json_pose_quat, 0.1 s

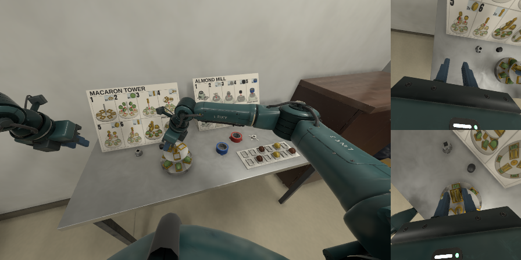R 515 36 104, 19 39 -90, 90 -43 0, 30. L 477 317 194, 47 -1 -88, 0 -100 1, 30. Base. Camera 114 -14 503, 76 -13 -63, -17 -99 0
{"right": {"position": [0.515, 0.036, 0.104], "rotation": [0.118, -0.823, -0.522, -0.189], "gripper": 0.030}, "left": {"position": [0.477, 0.317, 0.194], "rotation": [0.003, 0.970, 0.000, 0.242], "gripper": 0.030}, "base": [0.000, 0.000, 0.000]}

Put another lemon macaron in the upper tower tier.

{"right": {"position": [0.515, 0.035, 0.117]}}
